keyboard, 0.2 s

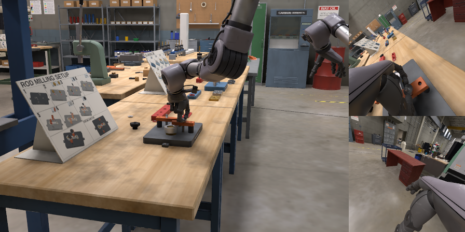R 639 199 1492, -3 94 34, 96 -7 26, 96, tips 15 -12 123, 26 105 124, 5 106 125, -16 106 122, -40 102 103. L 33 373 1349, -1 100 -1, -24 -1 -97, 15, tips 16 -24 108, 22 -64 109, 5 -44 68, -12 -41 60, -27 -38 55. Base. Camera 440, 0 25 97, 100 0 0

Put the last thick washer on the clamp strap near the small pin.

L> z8 thumb 0 2 0 index 1 -5 0 middle 0 0 3 ring 0 1 4 little 0 1 3
